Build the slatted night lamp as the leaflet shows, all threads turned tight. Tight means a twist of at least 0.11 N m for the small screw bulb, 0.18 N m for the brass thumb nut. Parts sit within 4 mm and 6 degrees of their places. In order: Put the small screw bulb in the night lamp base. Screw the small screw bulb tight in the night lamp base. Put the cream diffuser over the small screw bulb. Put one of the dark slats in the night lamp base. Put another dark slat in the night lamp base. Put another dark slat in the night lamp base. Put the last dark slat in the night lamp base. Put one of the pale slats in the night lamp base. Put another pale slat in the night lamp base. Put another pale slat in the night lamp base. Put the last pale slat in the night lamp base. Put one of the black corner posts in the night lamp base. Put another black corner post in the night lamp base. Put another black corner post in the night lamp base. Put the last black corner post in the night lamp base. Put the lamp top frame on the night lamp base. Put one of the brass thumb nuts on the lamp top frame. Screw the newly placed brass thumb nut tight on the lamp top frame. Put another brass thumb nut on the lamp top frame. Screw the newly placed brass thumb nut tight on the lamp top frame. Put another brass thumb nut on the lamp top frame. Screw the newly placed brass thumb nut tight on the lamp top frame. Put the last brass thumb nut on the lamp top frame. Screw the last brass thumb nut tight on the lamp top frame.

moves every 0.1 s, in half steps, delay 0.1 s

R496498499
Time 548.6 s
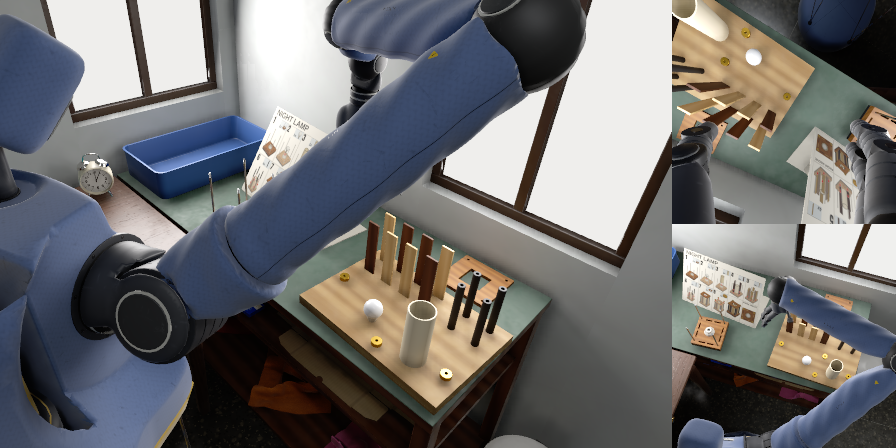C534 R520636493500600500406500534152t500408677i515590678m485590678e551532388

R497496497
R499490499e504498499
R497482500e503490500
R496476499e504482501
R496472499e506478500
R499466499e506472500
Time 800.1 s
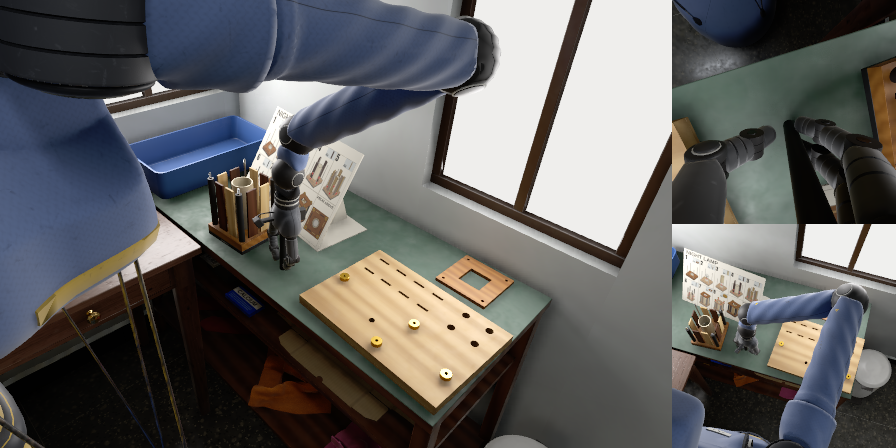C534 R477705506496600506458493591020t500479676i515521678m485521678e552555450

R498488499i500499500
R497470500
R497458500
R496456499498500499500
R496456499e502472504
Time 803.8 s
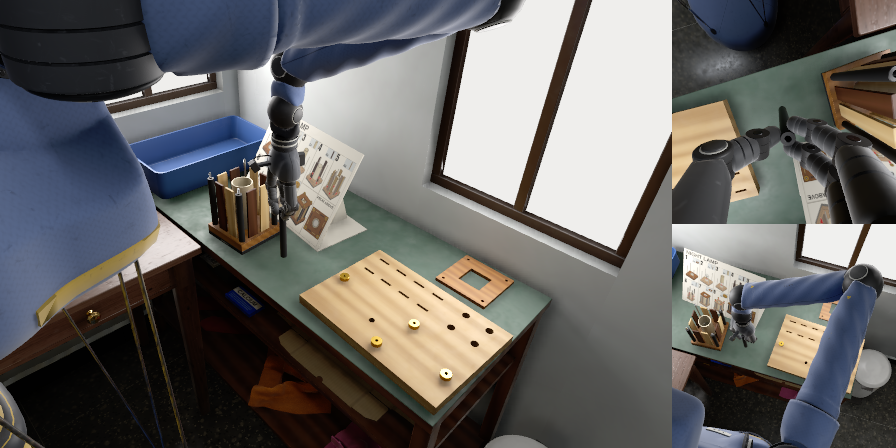C534 R477666507497600505458494591003t500486676i515513678m485510678e556529449

R497398500t500509496i500493497m500494497e505432488
R497394500e506430484
R497394500i500492497m500494498e504430483
R497398500t500508497e503432481
R497412500
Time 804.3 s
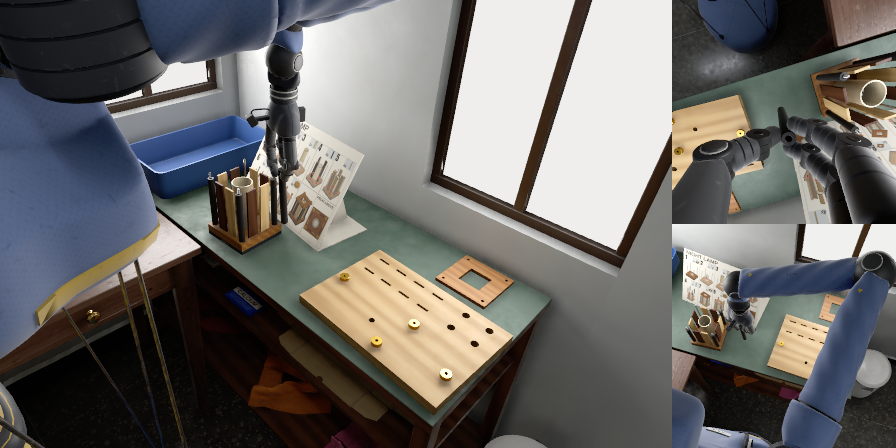C534 R477638507498600505458495591002t500486676i515513678m485509677e557510446

R497432500
R497460500
hold
R497496500
hold
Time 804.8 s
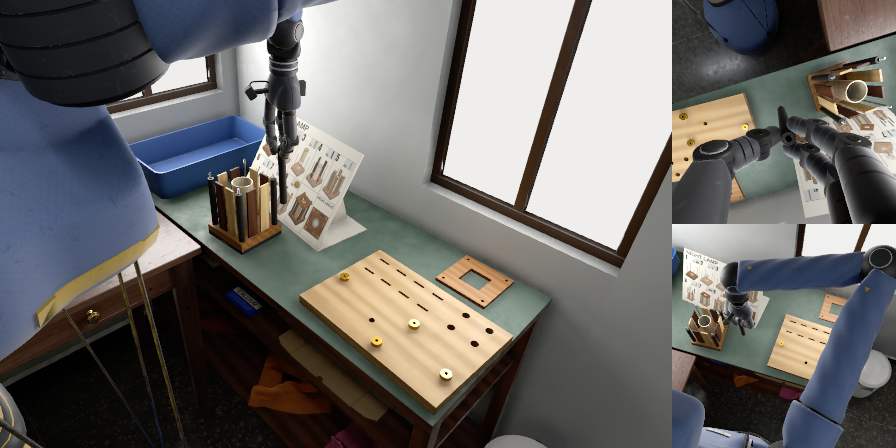C534 R477626507498600505458495591002t500486676i515513678m485509677e558500443

hold
R484494518500502500500
R472492542500506500500
R458488567500510500500e461498551
R450486586502514501500e451498561
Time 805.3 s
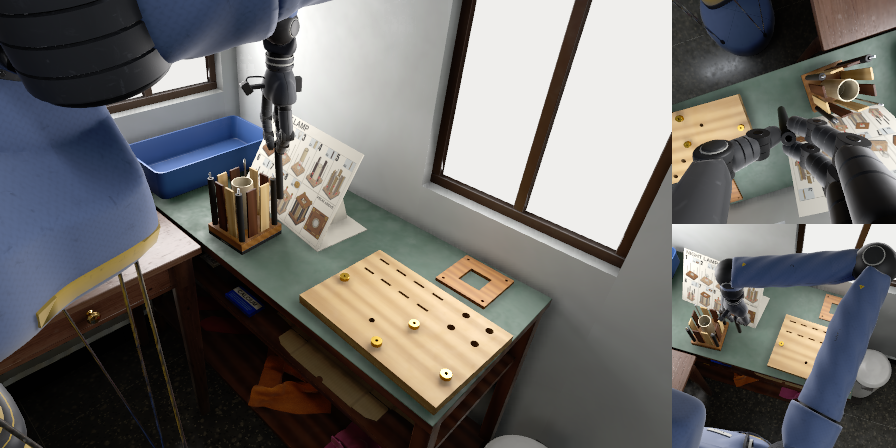C534 R473625514498600504461495592002t500486676i515513678m485509677e555500447

R444482597503516500500e443502567
R442482598503516500500e437504567
R441482600502516501500e437506564
R441482600503518503500e433508563
R441484600504518501500e428508562
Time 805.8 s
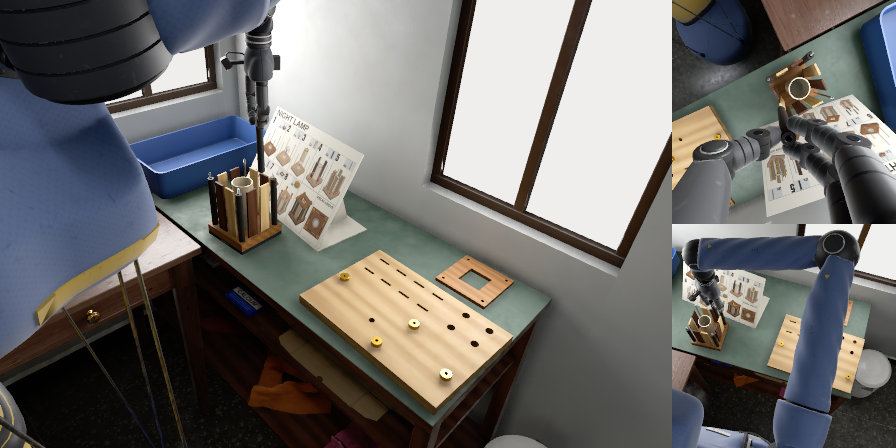C534 R457621543497600505477494597002t500486676i515513678m485509677e534500469

R442490598503516500500e428514559
R445502592503516500500e428522557
R454516579503518500500e438530547
R470524551503514500500e460532531
R483528523503508500500e480528517
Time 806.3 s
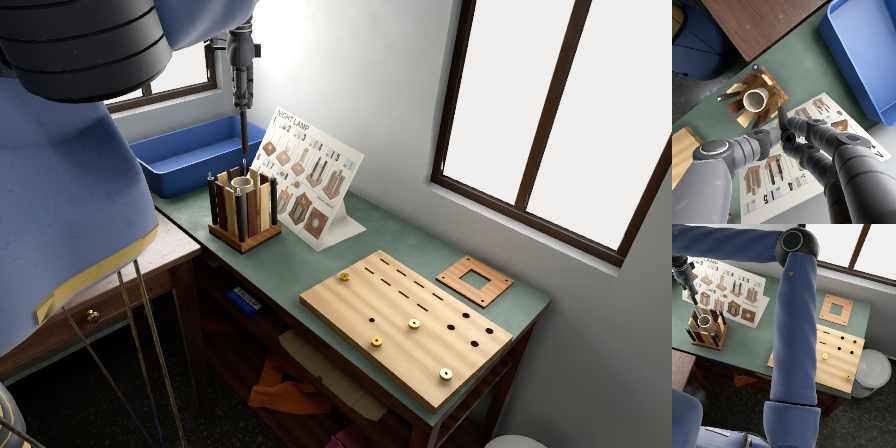C534 R445622565498600506492494599002t500486676i515513678m485509677e518503481

R495518506503504500500
hold
hold
R497498497503500500500
hold
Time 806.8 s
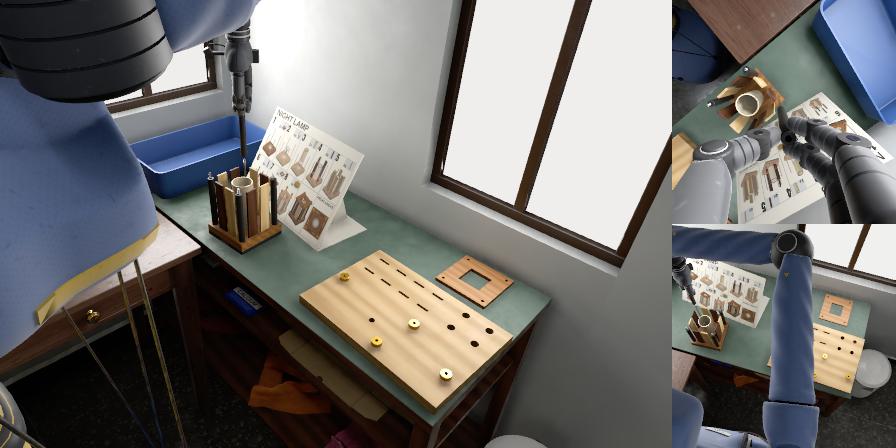C534 R444626567498600507494493600002t500486676i515513678m485509677e515507484

hold
hold
R497502500
R499504502
R497506500
R497506500
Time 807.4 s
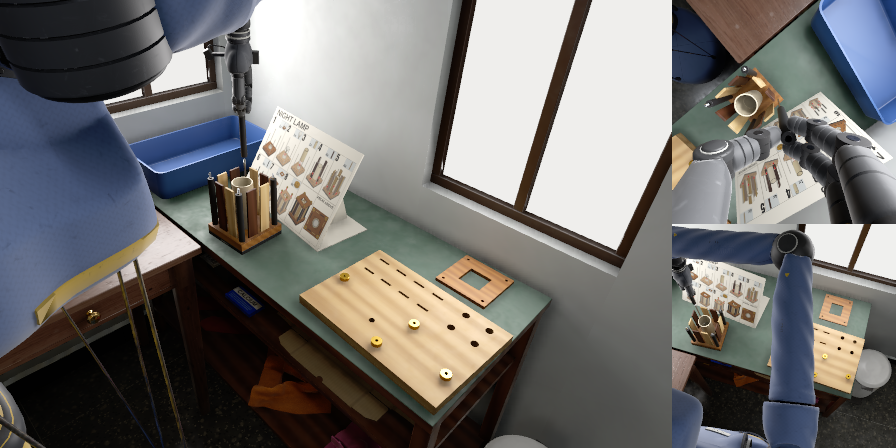C534 R444627567498600508494492600002t500486676i515513678m485509677e515508484

R496506499
R496504499
R497504497
R498504499
R497506500
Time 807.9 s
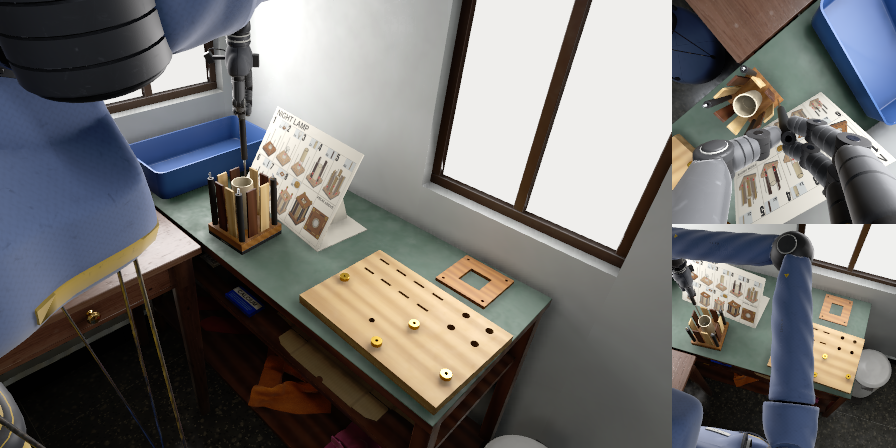C534 R444629567498600508494492600002t500486676i515513678m485509677e515509484

R497506500
R497508500
R497508500
R496506499
R497506497
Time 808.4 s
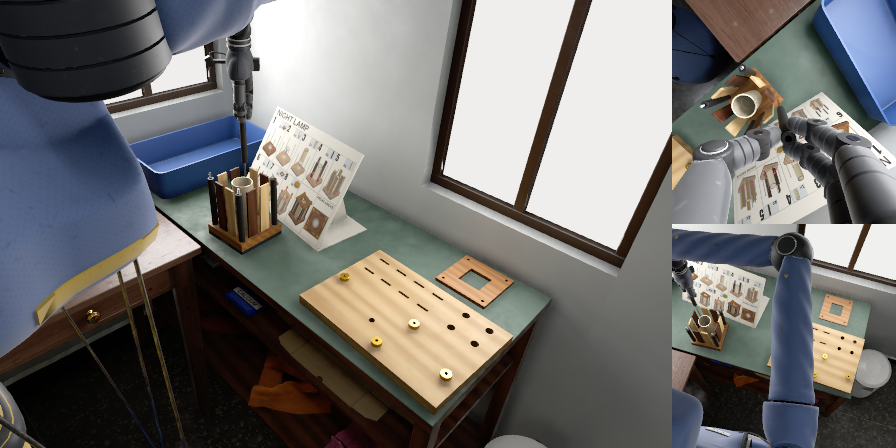C534 R444631567498600508494492600002t500486676i515513678m485509677e515510484

hold
R496498499
R497498500
R497498500
hold
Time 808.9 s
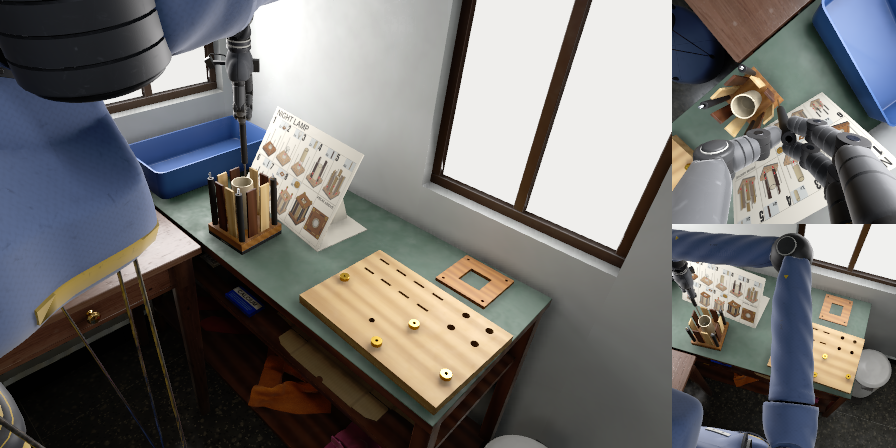C534 R444631567498600508494492600002t500486676i515513678m485509677e515511484

hold
hold
R497522497
R497546497
R497564497
R498576499e492552509
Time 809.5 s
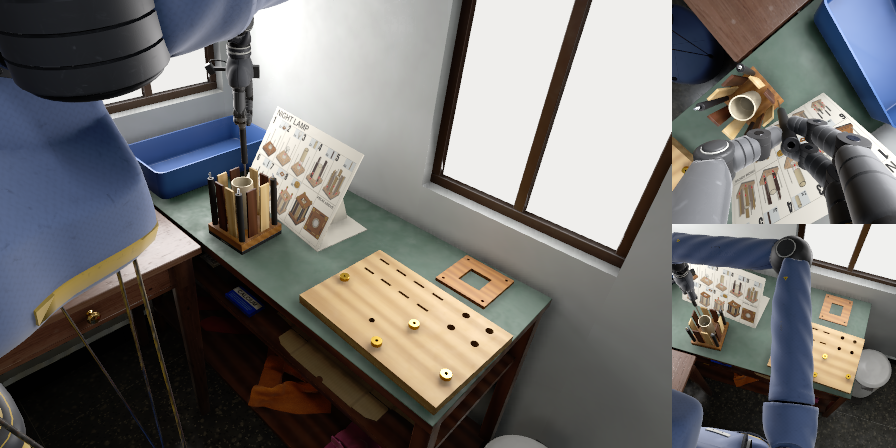C534 R444638567498600508494492599000t500487675i515513678m485506676e515516485

R498586499e489554509
R497592497e489560509
R498592496e489566509
R498586499e488564508
R497568497m500499500e489552504
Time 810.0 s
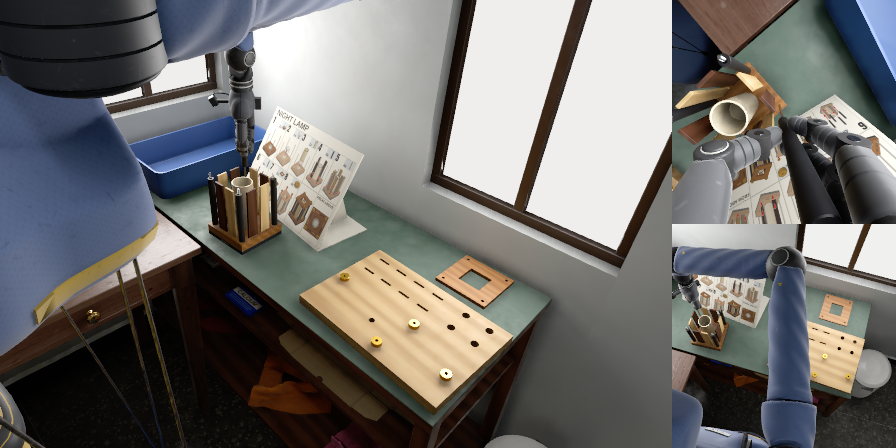C534 R445659567498600507494492600000t500487675i515513678m485506676e513527487

R497540500e494532500
R498528499e492518503
R497526497e492520503
R497508500e497514500
Re501514498
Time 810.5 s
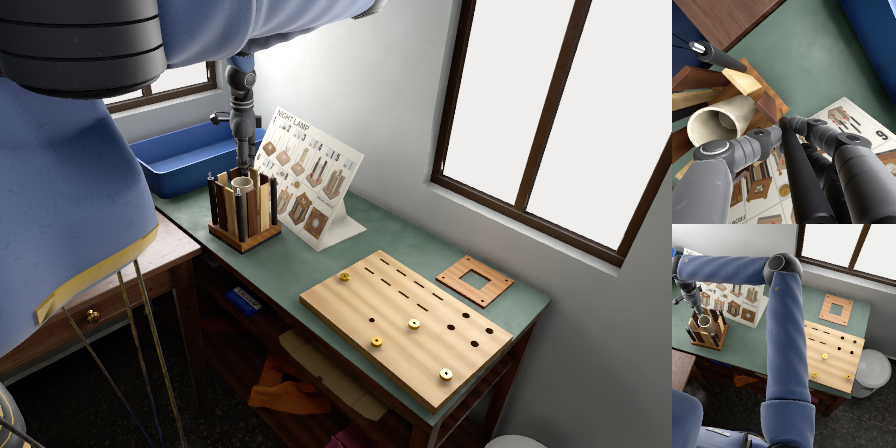C534 R444670567498600508494492600000t500487676i515513678m485505676e511535487

R498498499
hold
hold
hold
R497480500
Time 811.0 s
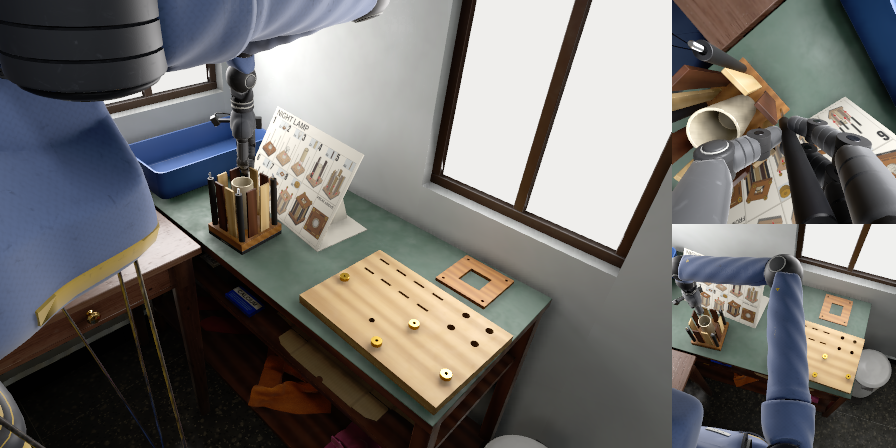C534 R444670567498600508494492599000t500487676i515513678m485506676e511536487

R497458500e500476503
R498448499m500501500e502464501
R498446499
R497446500
R496450499t500506498i500492497
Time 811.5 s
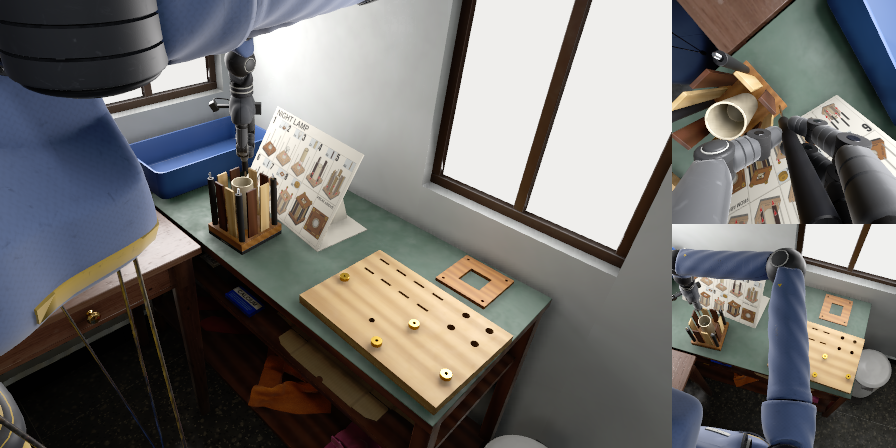C534 R445659567498600508494492599000t500487676i515513678m485506676e513529487

R497446500t500504498i500493497m500502501
R498448499
R498452499e501470498
R497458500i500492497
R496476499
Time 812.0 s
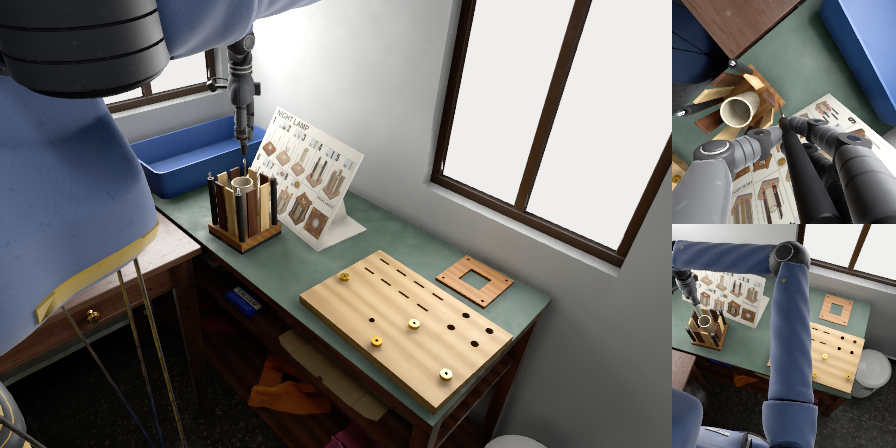C534 R445645567498600508494491599000t500487675i515514678m485507676e515521485

hold
hold
hold
R511496475500496500500
R526496448500490500500
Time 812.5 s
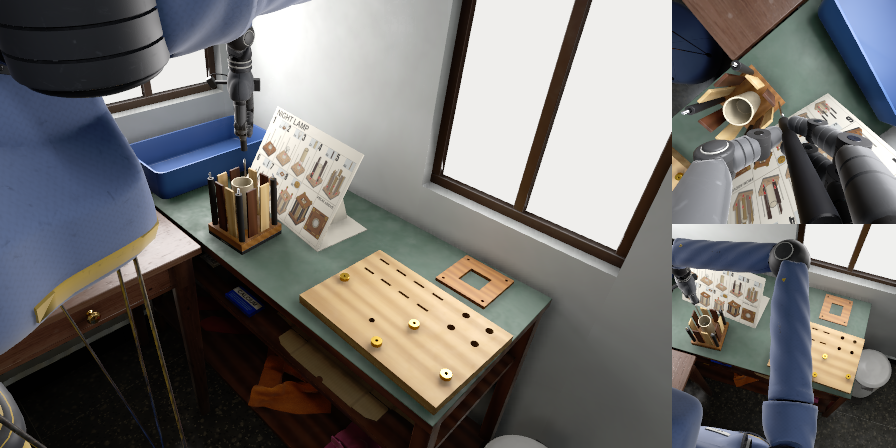C534 R445644567498600508494492599000t500487675i515514678m485507676e515519485

R539496423502486501500e567490455
R548496407503484500500t500505498i500491496e581488443
R553494401503484500500t500506498i500490496e584490435
R550496401500484500500t500507497m500501500e581488433
R548498404499482502500t500506498i500491497m500501501e573490433
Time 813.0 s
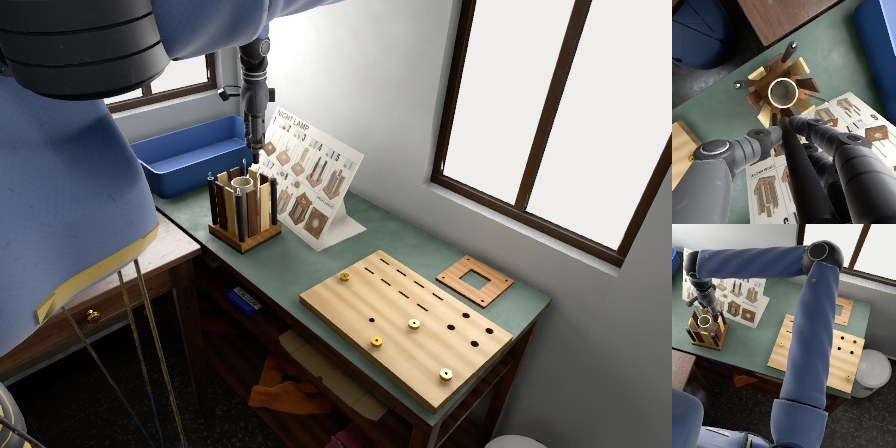C534 R457643544497599510481489597000t500487676i515513678m485507676e533515472

R551496404500482500500t500507497i500490496e571490429
R551496404500482500500e569490425
R549500403499482502500m500500499e566494423
R549510405500482500500
R543524416500484500500m500501500
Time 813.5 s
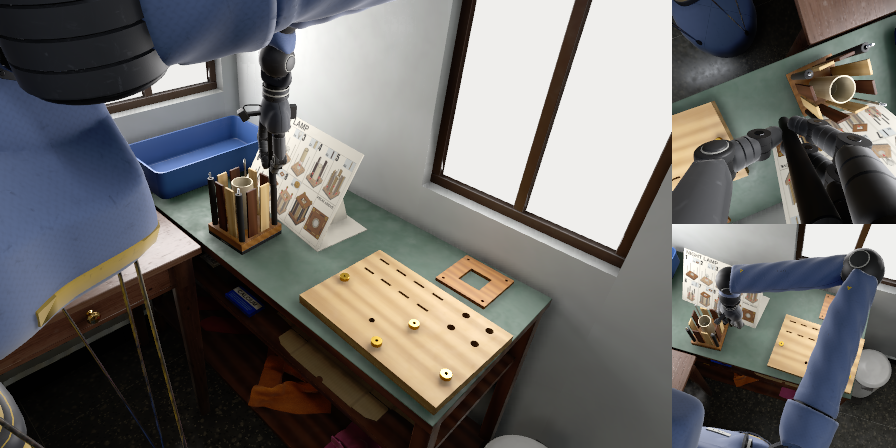C534 R472643517494599511464488593000t500488675i515514678m485506676e553512452

R527550444499490502500t500504499i500492497m500503502
R513572469e518552482
R505584488e503556500
R498586496t500505498m500501501
R495586496t500504498m500502501
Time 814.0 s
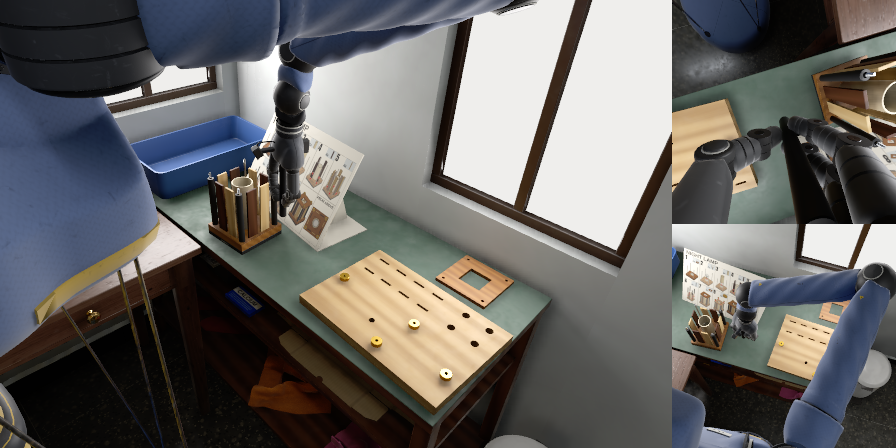C534 R478661506493599510458488590001t500487676i515514678m485507677e561522443

R498580499t500505497i500491496m500501500e496558505
R498586499t500506497i500490496e492562506
R498584499t500507497i500489496m500501500e492564503
R497584497e489564504
R497580500e489558504
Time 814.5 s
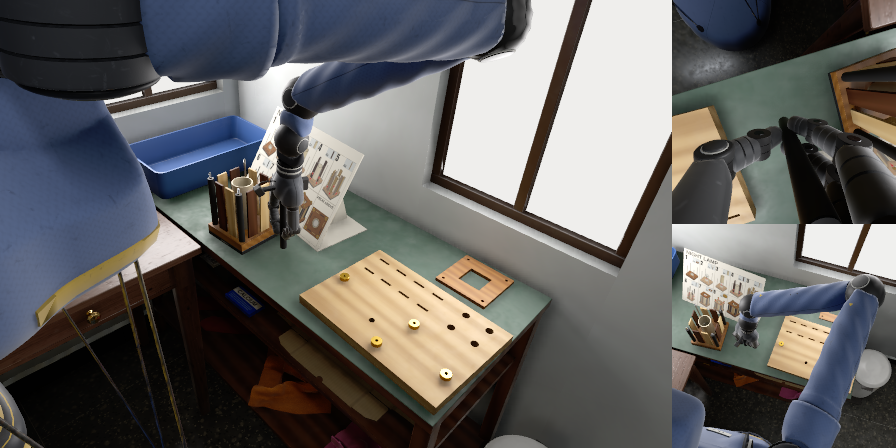C534 R478685506493599509458489590000t500487675i515513678m485507676e558539445

R497568500
R497548497
R497522497
R498506499t500505498i500490496m500502501
Rt500504499i500491497m500503502
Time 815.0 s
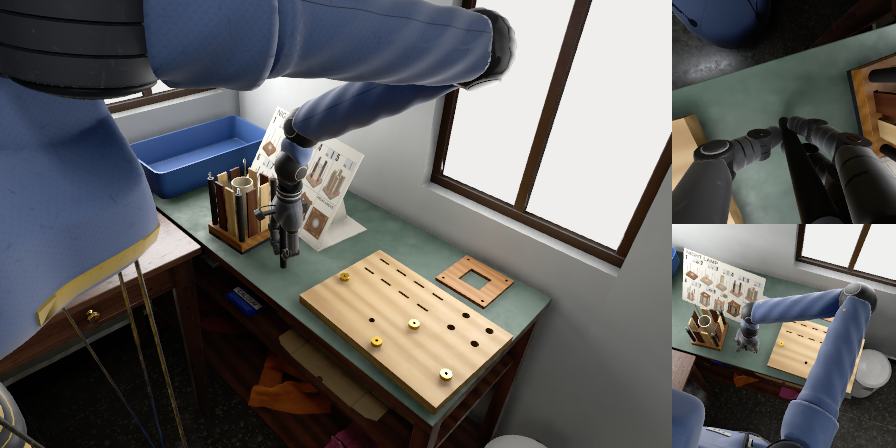C534 R477699506493599510458488590000t500488675i515514678m485507676e556551446

Ri500491496
hold
R497500500m500502501
R497504500
R497504500
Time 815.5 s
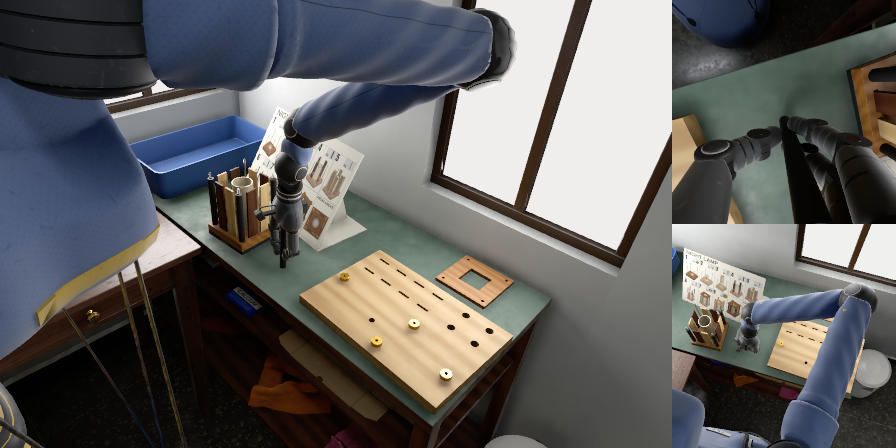C534 R478700506493599510458488590001t500487676i515513678m485507677e556551446

R497504500
R498504499
R497504497
R497504497
R497506500
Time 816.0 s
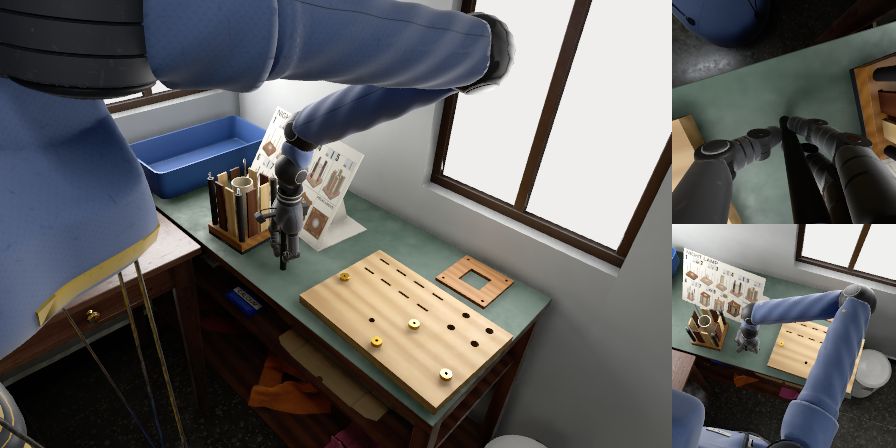C534 R478701506493599510458488590001t500487676i515513678m485507677e556552446

R497498500t500505497
R498496499t500506497i500490496m500501500
hold
hold
hold
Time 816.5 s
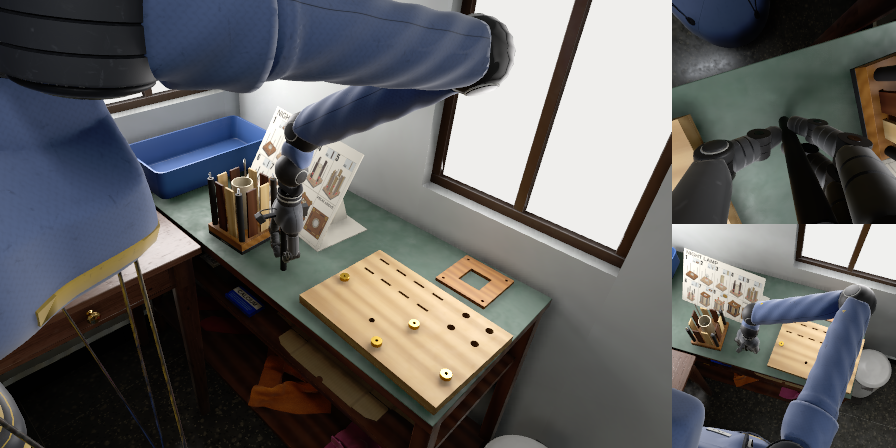C534 R478701506493599510458488590000t500487675i515513678m485507677e556553446

hold
Rt500505498i500492497
Rt500502499i500497499
Rt500499500i500501500
Rt500498500i500502500m500502500
Rt500497500i500502500m500504500
Rt500496500i500503499m500506500
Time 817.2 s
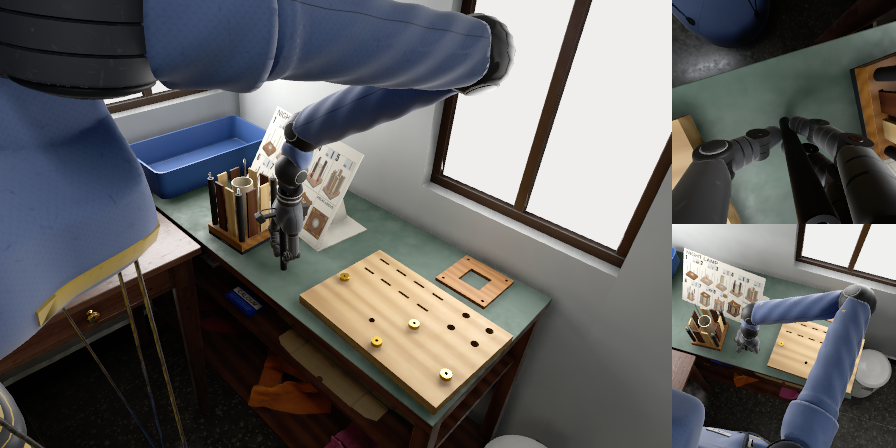C534 R478701506493599510458488590003t500486676i515516679m485507677e556553446

Rt500495500i500504499m500512501
Rt500496501i500504499m500514502
Rt500497500m500513502
Rt500498501m500510502
Ri500499500m500502500
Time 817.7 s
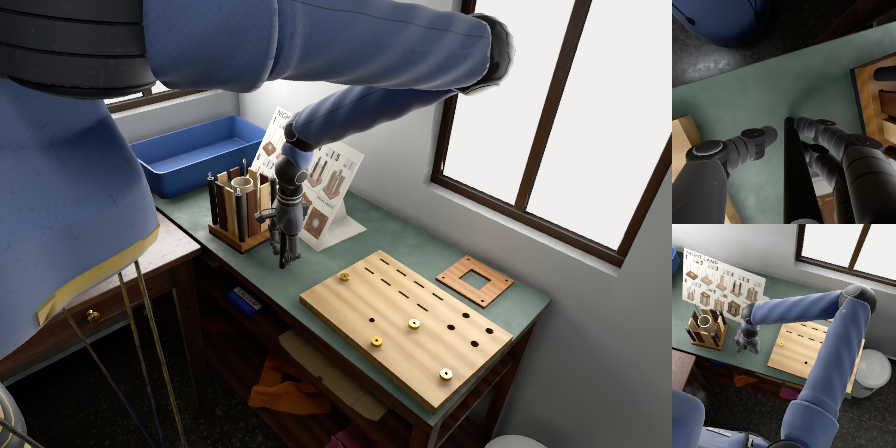C534 R478701506493599510458488590019t500480676i515522678m485521678e556553446

Ri500498500m500497500
hold
Rm500497500
hold
R497484500
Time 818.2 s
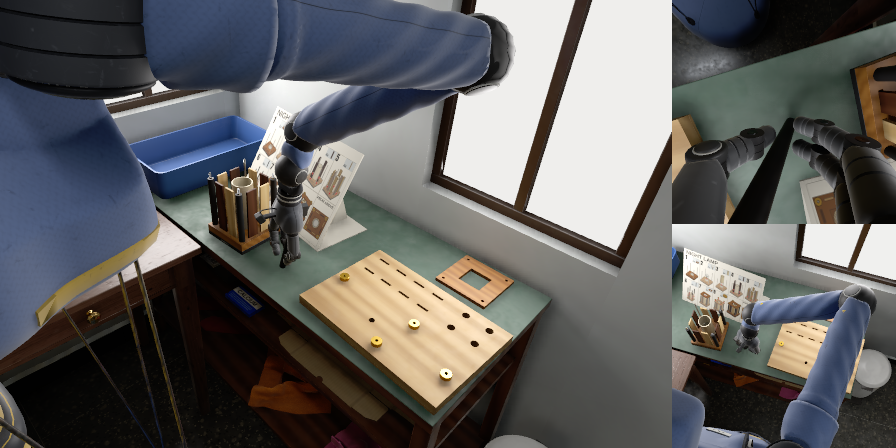C534 R478701506493599510458488590019t500479677i515520678m485521678e556553446

R497466500500500497500
R496456502498500496500
R496456502495500496500
R496454502494500498500e495464515
R496454502495500496500
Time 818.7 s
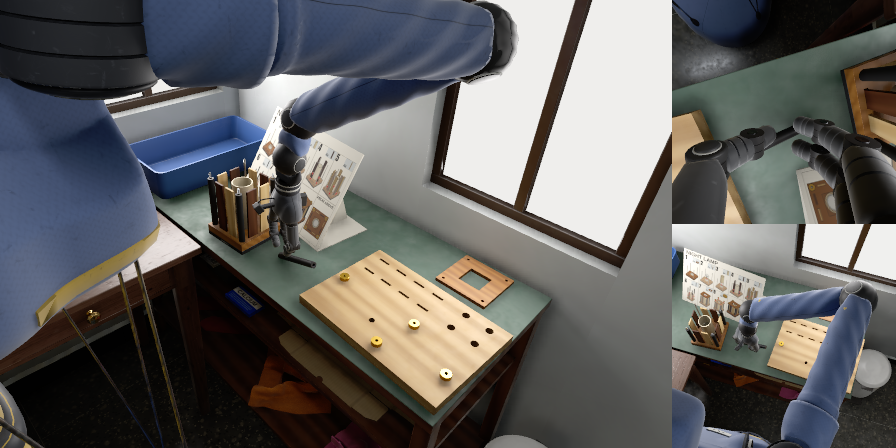C534 R477692507495600508458490590019t500479677i515520678m485520678e556545448

R496454502
R494456500497500497500
R496456502495500496500
R496462502
R497476500e495484506
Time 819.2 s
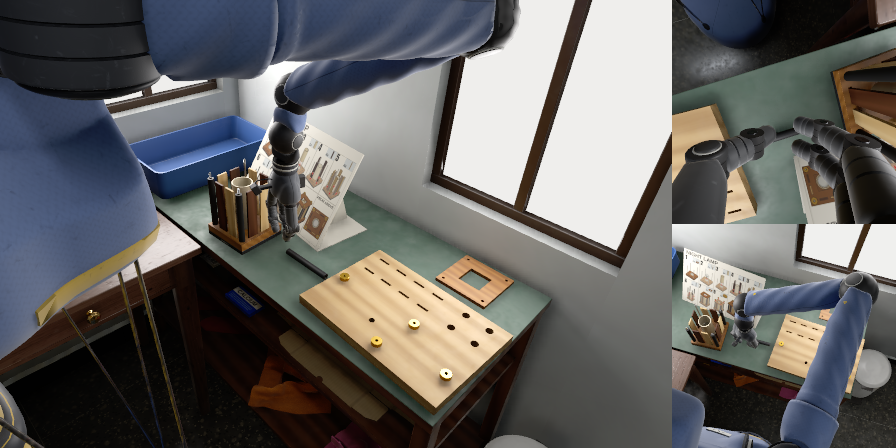C534 R477680507498600506458494591019t500479677i515520678m485520678e555538450

R497490500497500500500e495492506
hold
hold
hold
hold
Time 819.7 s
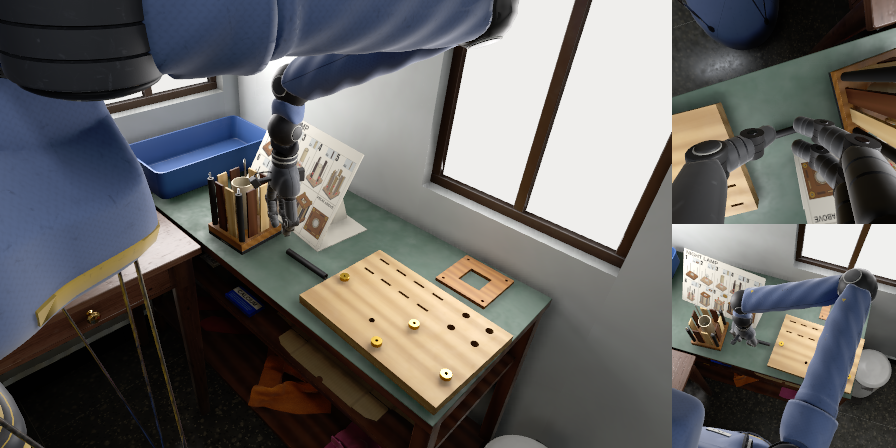C534 R477679507498600504458495591019t500479677i515520678m485520678e554536451

Rt500498501i500502501m500502501
Rt500484505i500516505m500515505
Rt500459507i500537507m500534506
Rt500442501i500558501m500552502
Rt500449495i500547497m500552496
Rt500470493i500533493m500536493
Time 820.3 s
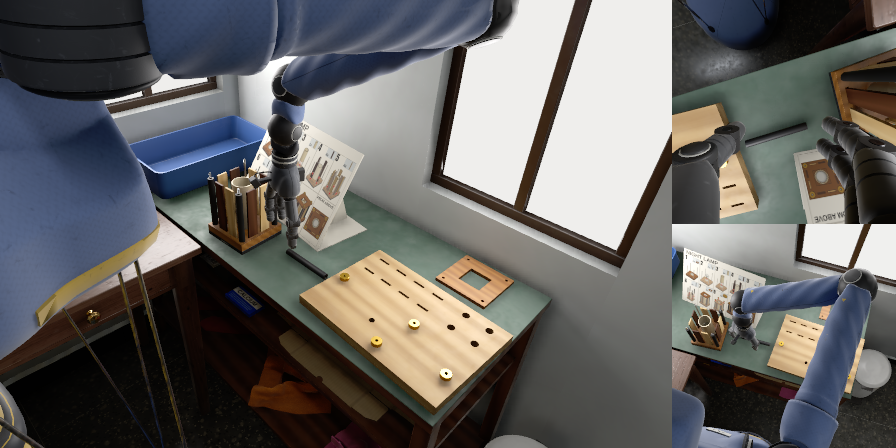C534 R477679507498600504458495591129t500421681i515575683m485572683e554536451

Rt500486495i500516495m500518495
hold
Rm500503499
R500496500500492500500t500506500i500494500m500494500
R508494499500474500500t500512500i500488500m500488500
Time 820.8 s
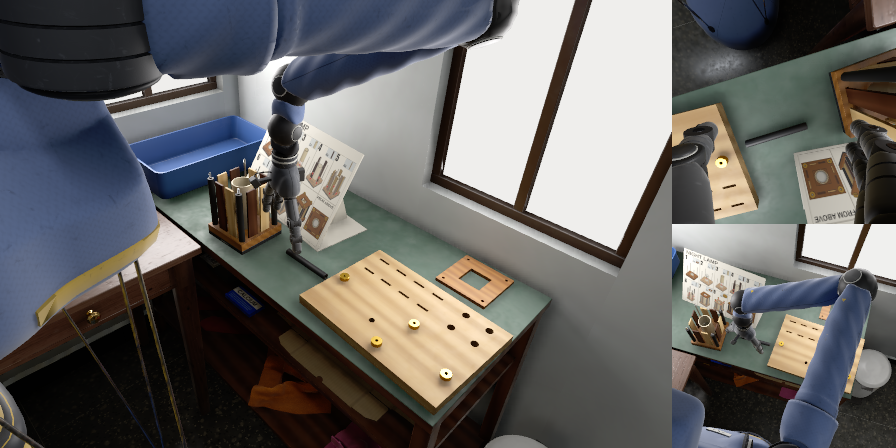C534 R477679507498600504457495590152t500408677i515590678m485590678e554536451

R517490499500454497500t500512500i500489500m500489500
R523486498500436497500t500509499i500489499m500490499e505464497
R527482499498424499500t500507499i500489499m500490499e504454498
R528480498498422499500t500506500i500489500m500489500
R527482499500422497500t500506500i500488500m500488500
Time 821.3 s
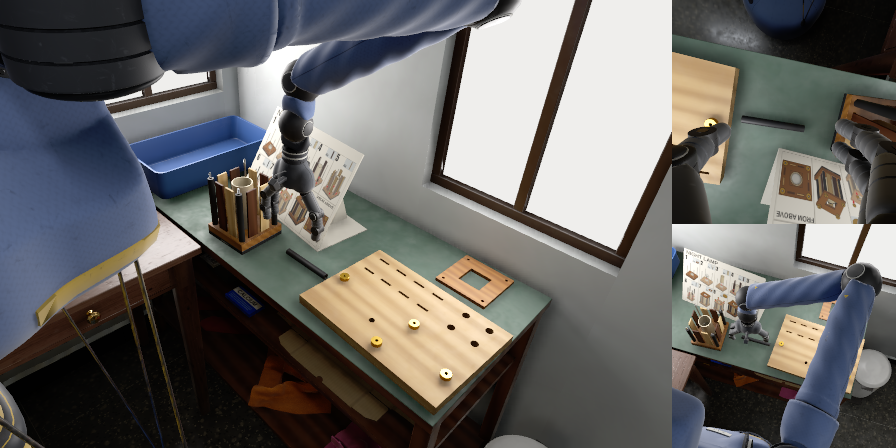C534 R483676507497600502416496555122t500425676i515570678m485570678e555528450

R528482498500424497500t500507500i500487500m500488500
R528482498500422497500t500508500i500488500m500488500e510494485
R527486499500420497500t500508500i500488500m500488500e518518476
R525490498500420497500t500509500i500488497m500488499e514516480
R523492498500422497500t500509500i500488492m500488493e505492494
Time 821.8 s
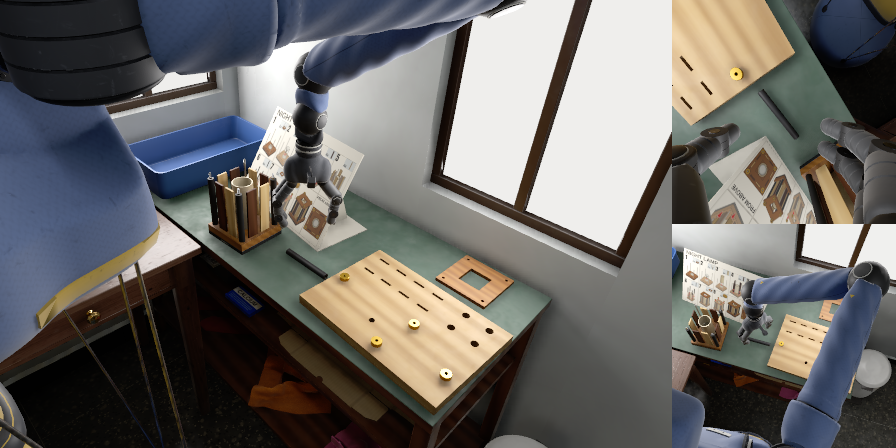C534 R491672507498600500401498483093t500436677i515551678m485552678e558524447

R518498497500424497500t500510500i500487486m500488488e508506488
R513498500503432497500t500510500i500488486m500487484e512514486
R512510495501446498500t500510498i500489491m500489489
R516516500501472498500t500512490i500491496m500490494
R514538496t500512485i500498499m500498499
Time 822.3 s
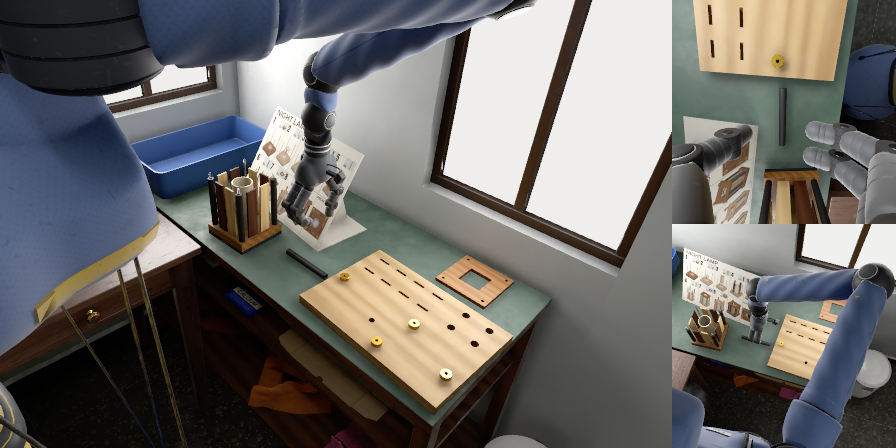C534 R497674506500600500429500429053t500455673i515530661m485530660e560525444

R508538499t500512485i500497499m500496499
R501540498t500510491m500498500
R497542500t500507497e504552493
R497542500t500503501e505562488
R497542497t500495504i500498500m500498500e501554493
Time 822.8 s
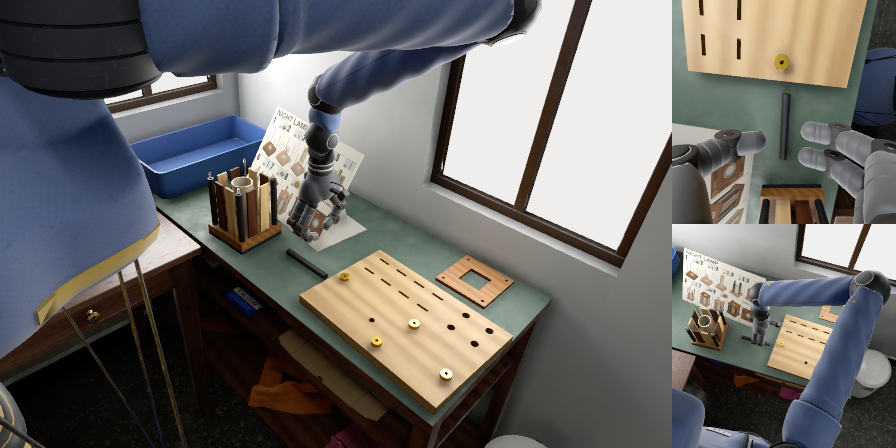C534 R499685506500600500429500430035t500469659i515527660m485527660e560533444

R498540499t500498499i500499500m500499500
R497544500t500504498
R497542500
R497536500
R496528499
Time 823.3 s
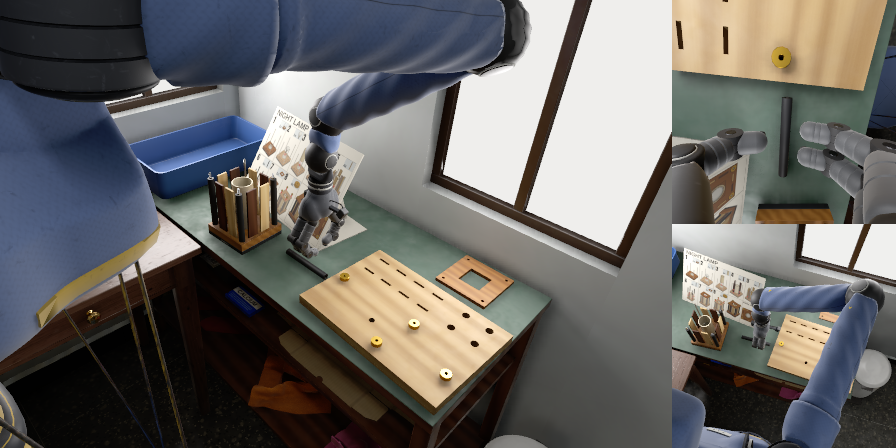C534 R499697506500600500429500430032t500471659i515526660m485526660e559544444

R498514499
hold
hold
hold
R494514498500498500500
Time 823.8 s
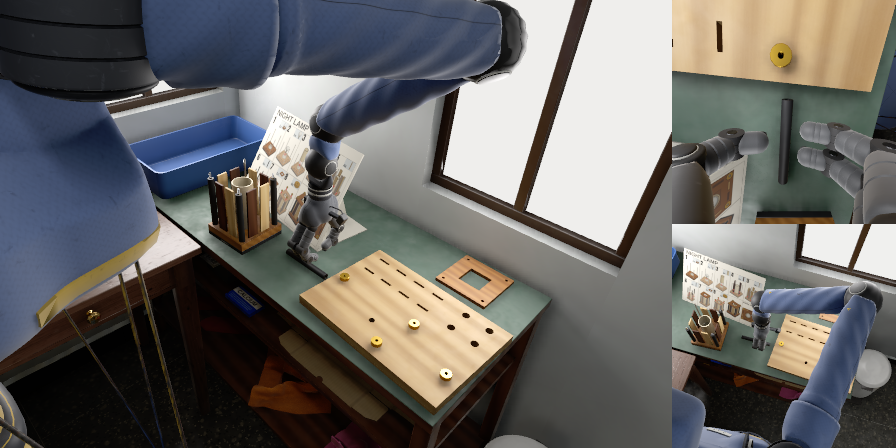C534 R499700506500600500429500430032t500472659i515526660m485526660e558547444

R494532498
R495542496
R497542497e489526507
R497538497e489524507
R496530499
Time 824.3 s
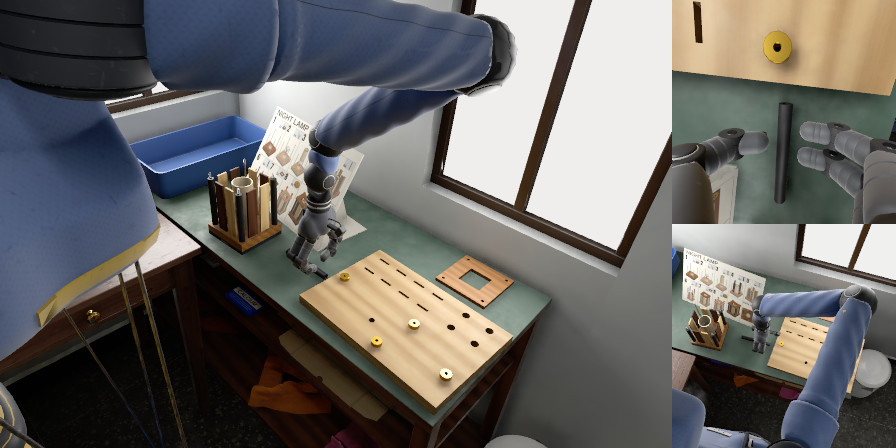C534 R498710505500600500430500429031t500472659i515526660m485526660e556553445

R497518497
hold
hold
hold
R497498500
R497502500
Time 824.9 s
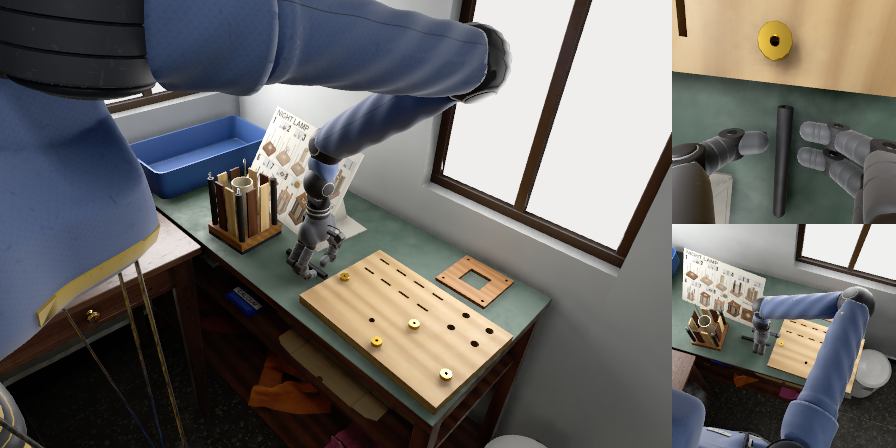C534 R498713505500600500430500429031t500472659i515526660m485526660e555556445

R497504500
R498504499
R498504499
R497504500
R497504500
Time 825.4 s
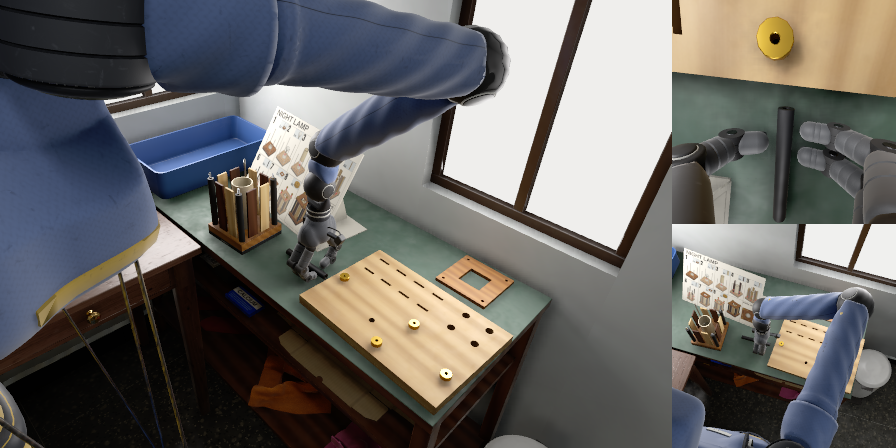C534 R498715505500600500430500429031t500472659i515526660m485526660e555557446

R496504499
R496504499
R498498499
Ri500501501
R497498500m500501500
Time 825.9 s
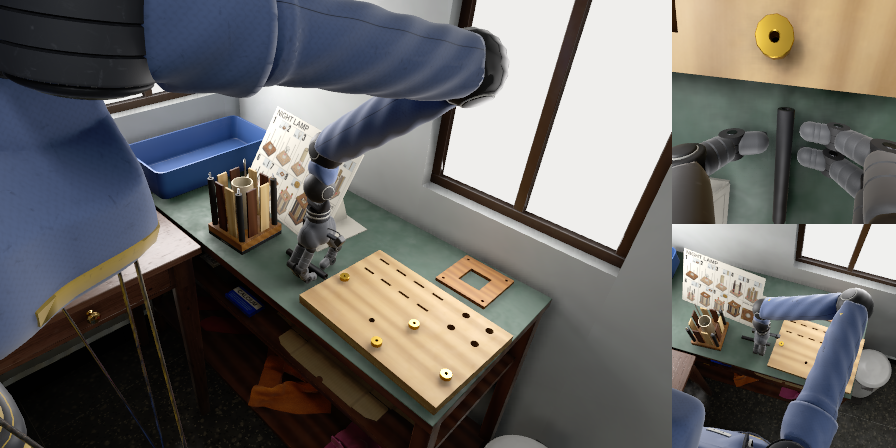C534 R498716505500600500430500429031t500472658i515526660m485526660e555558446

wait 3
Rt500504500i500496500m500496500
Rt500505500i500495500m500495500
hold
Rt500503500i500495500m500495500
Ri500495500m500495500
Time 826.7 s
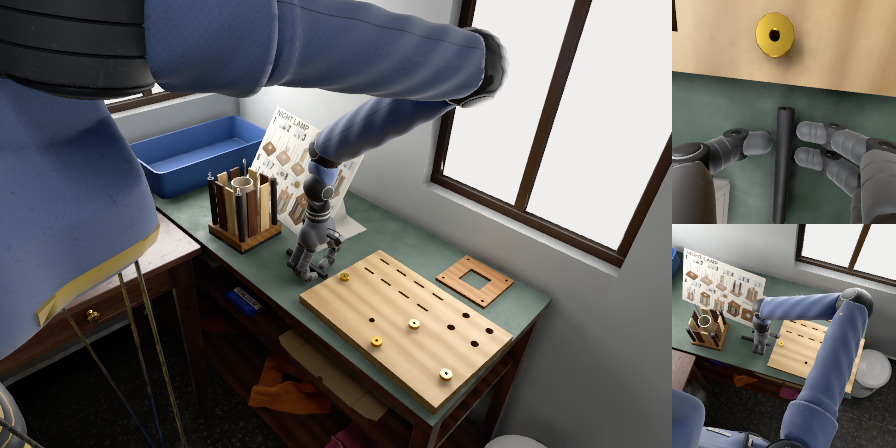C534 R498716505500600500430500429023t500477658i515522660m485522660e554558446

Rt500503500i500495500m500495500
R498500499t500503500i500495500m500495500
Rt500504500i500495500m500495500
Rt500499500i500501500m500501500
Rt500501499i500500499m500500499
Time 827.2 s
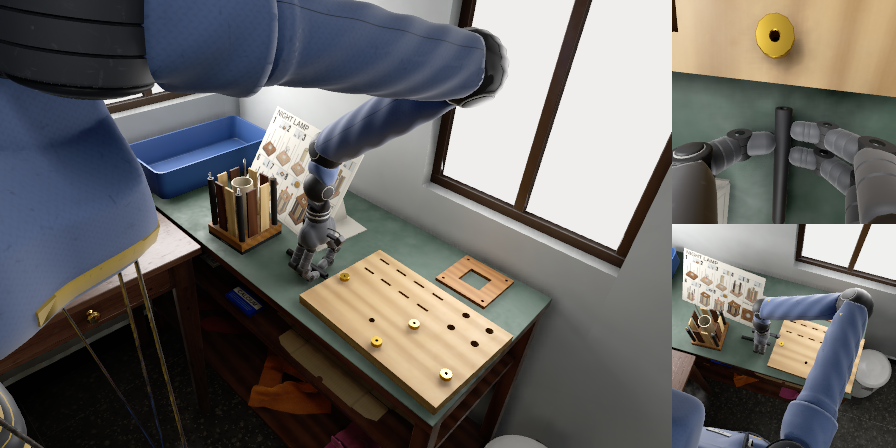C534 R498716505500600500430500429014t500480659i515516660m485516660e555558446

R497500500t500503498i500498498m500498498
Rt500504498i500497499m500497499
hold
Rt500504499i500496499m500496499
hold
hold
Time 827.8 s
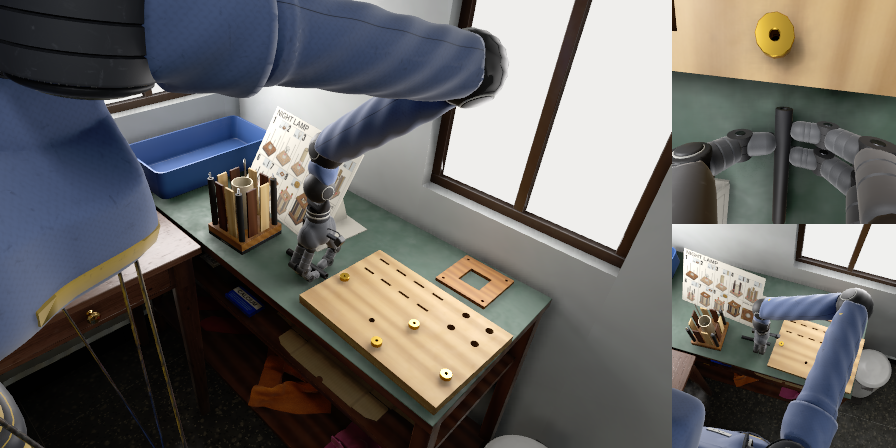C534 R498716505500600500430500429013t500480658i515516659m485516659e554558446

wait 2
Rt500506497i500495498m500495498
R498498499i500494498m500494498
R498492499
R498484499
R497478500
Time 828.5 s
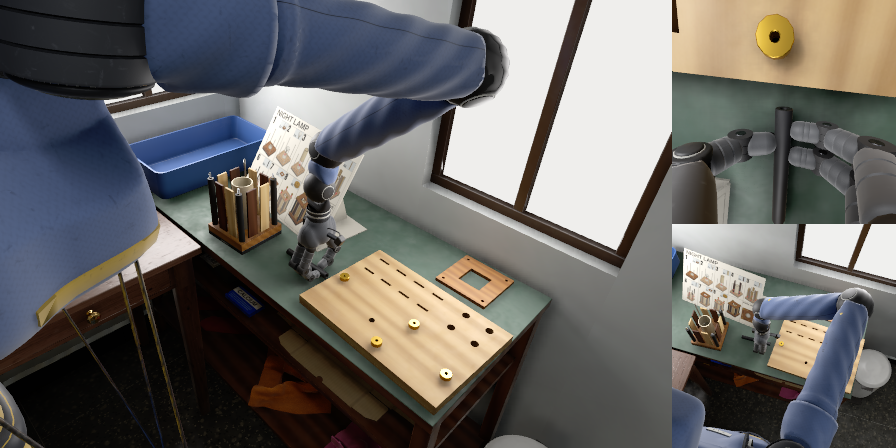C534 R498715505500600500430500429012t500481658i515515660m485515660e555558446

R496478499
R498478499
R498478499
R497480500
R497480500
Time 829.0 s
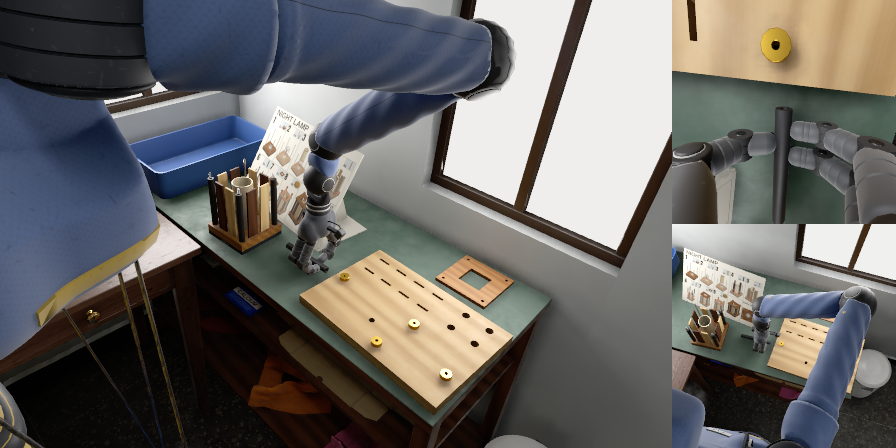C534 R498710505500600500430500429012t500481658i515515660m485515660e556554445

R497478500
R498480499500498500500
R498488499
hold
hold
